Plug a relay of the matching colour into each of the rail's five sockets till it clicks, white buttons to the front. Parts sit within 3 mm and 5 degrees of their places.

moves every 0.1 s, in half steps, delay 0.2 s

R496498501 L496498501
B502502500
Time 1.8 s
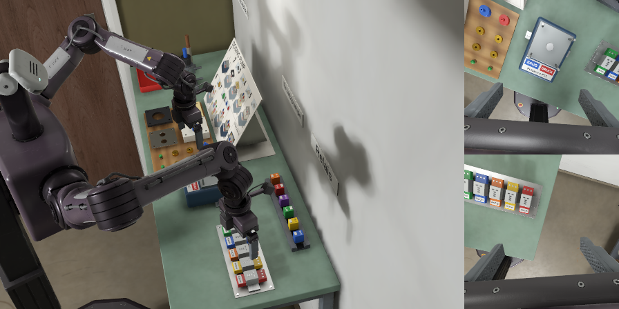C542 R483795491500600500552500415110e424706447 L445798602500600500552500415110e375714628

B508507499
B516514498
R500498506 B523520497
B530526496
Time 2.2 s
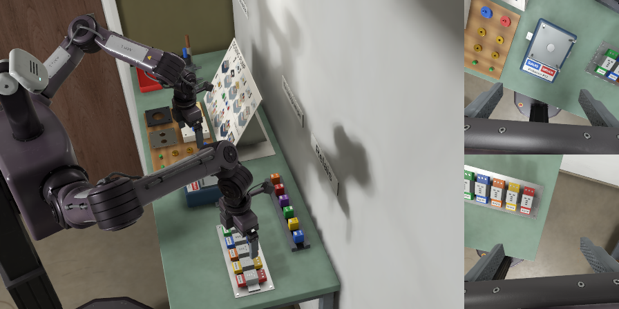C542 R483795493500600500552500415110e424706449 L445797604500600501552501415110e376714630

B536532495
B541536495
B544539495
B546541494
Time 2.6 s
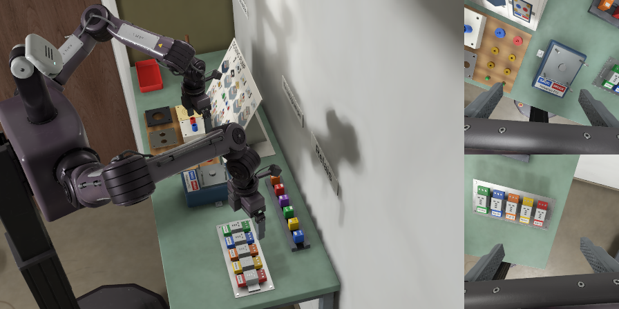C542 R490795513500600500551500414110e430706470 L453798625500600500551500414110e384714652

B547542493
B548542494
B546540494
B544538494
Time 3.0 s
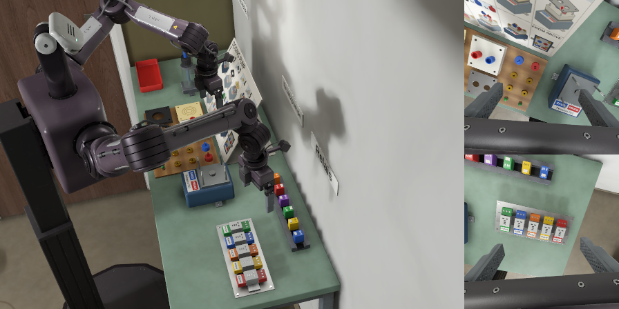C542 R496795533500600500549500413110e435706488 L462798646500600500549500413110e392714671

B539535495
B535530496
B528525496
L497498497 B522519497
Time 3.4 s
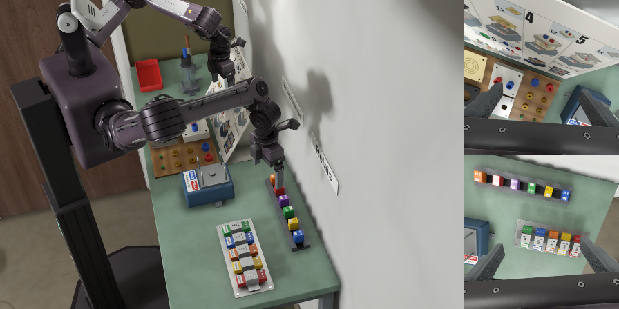C542 R504795555500600500548500412110e442706511 L472798668500600500548500412110e402714694

B514513498
B507506499
hold
hold
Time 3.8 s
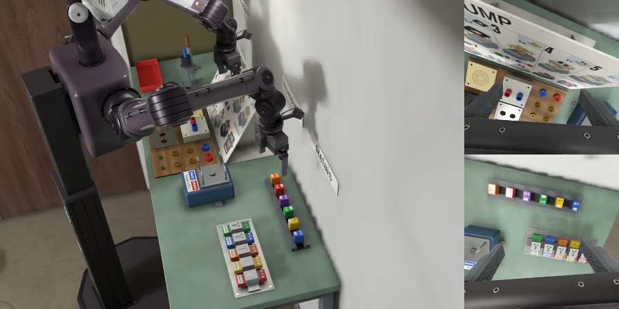C542 R507795564500600500547500412110e445706522 L476798678500600500547500412110e408714707

hold
hold
hold
hold
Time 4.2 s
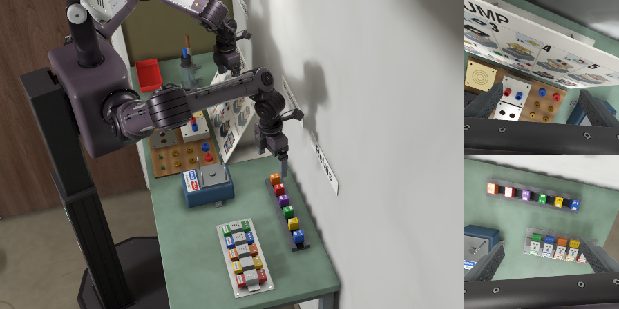C542 R507795563500600500547500412110e446706523 L476798676500600500547500412110e408714707

hold
hold
hold
R498512512500502498460
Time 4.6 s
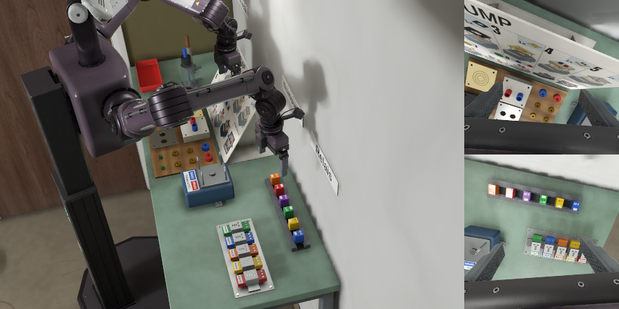C542 R507795564500600500547500412110e446706523 L476798677500600500547500412110e408714707

R500528531501506496460
R502552551501510494460
R506572571502514490500
R506584581502516490500
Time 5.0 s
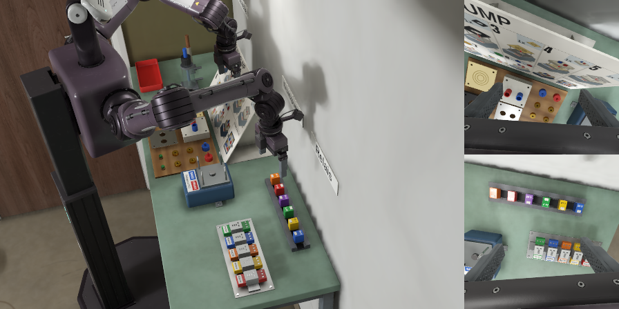C542 R508799568502600500544500410110e448707524 L476798677500600500547500412110e408714707

R505588585504516493460
R503590586503516495460
R503588586503516496467
R503586584502516498500e565548572
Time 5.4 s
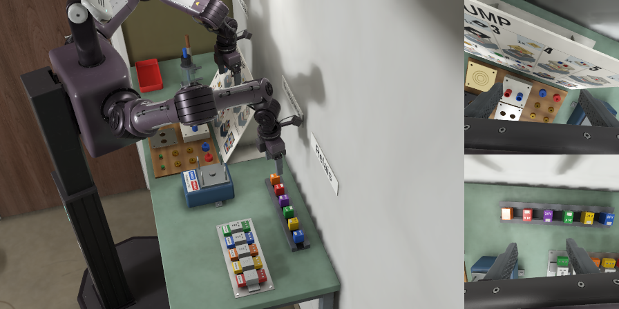C542 R510821588507600501532498405055e464714536 L476798677500600500547500412110e408714707

R502580578502514498500e557554571
R501560557502510498500
R499536536502506498500
R498514518
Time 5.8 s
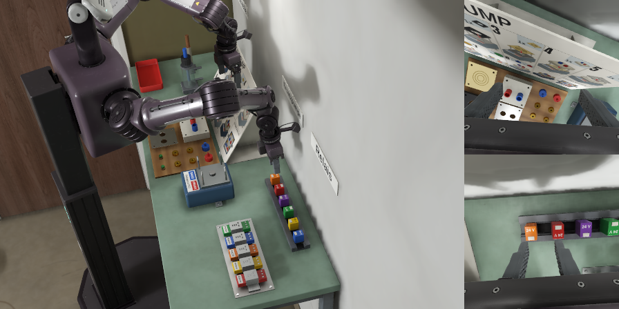C542 R511837603508600501523499403037e474721548 L476798677500600500547500412110e408714707

R497502505
hold
hold
hold
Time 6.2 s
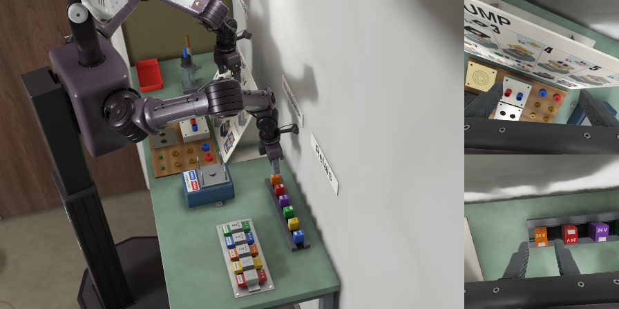C542 R511840606508600502521500402037e476724553 L476798677500600500547500412110e408714707

hold
R498496502
R496494501
hold
hold
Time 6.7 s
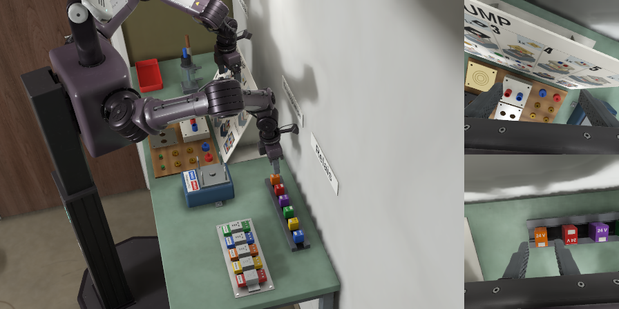C542 R511840606508600502521500402037e476724553 L476798677500600500547500412110e408714707

hold
R498512500
R498530502500500502492
R498550502
R498564502
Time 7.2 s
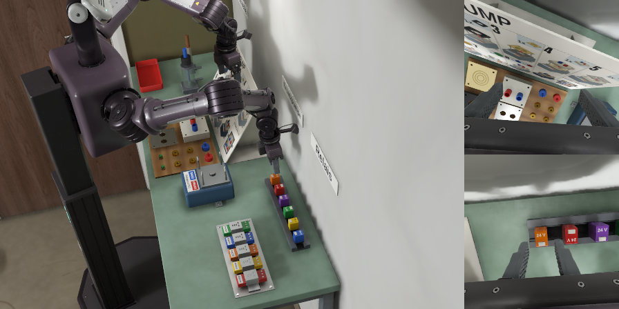C542 R511841606508600502521500402037e476725553 L476798677500600500547500412110e408714707

R496556499e514526531
R496536499e507508534
R498514500e503500523
R498502500500500500471
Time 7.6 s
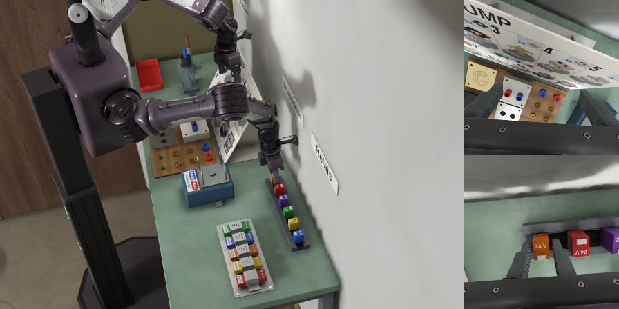C542 R511854606507600501521500402029e480731558 L476798677500600500547500412110e408714707

hold
hold
hold
R496494501
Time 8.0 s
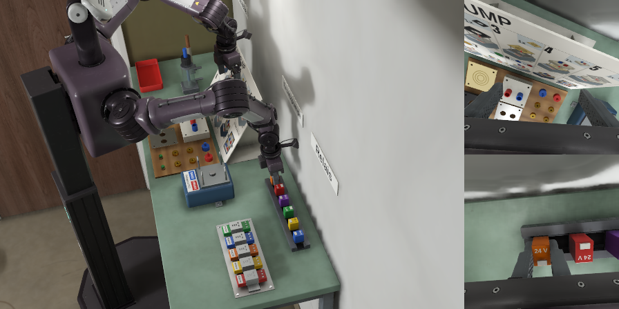C542 R511856606507600502521500402021e480730561 L476798677500600500547500412110e408714707

R496476501e498496491
R498452500e493490474
R497422495e484468470
R492406488e475450472
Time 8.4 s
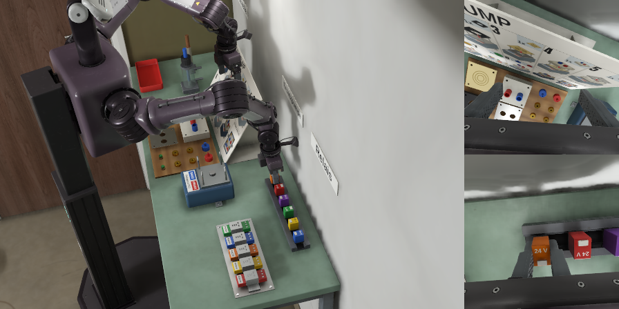C542 R511852606507600502521500402021e479730559 L476798677500600500547500412110e408714707

R483424464e470456457
R470458435e468476436
R462484406
R459494392
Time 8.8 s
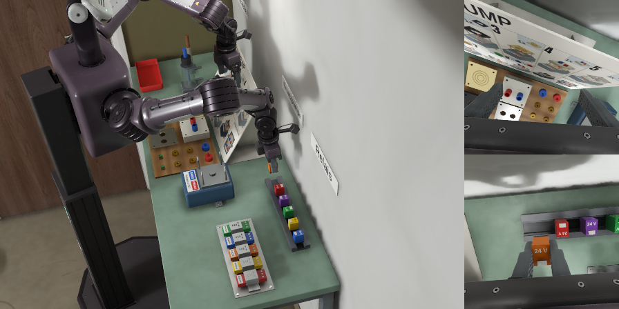C542 R507835598507600502521500402021e472720545 L476798677500600500547500412110e408714707

R454498386
R453498390
R458498404e435528417
R464498417e441502447
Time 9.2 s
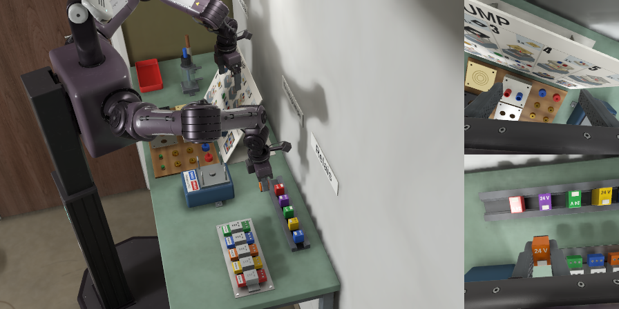C542 R499835577507600502521501402021e462722527 L476798677500600500547500412110e408714707

R465498419e446466475
R463498411e444438493
R459498400e441434500
R456498395e440442504
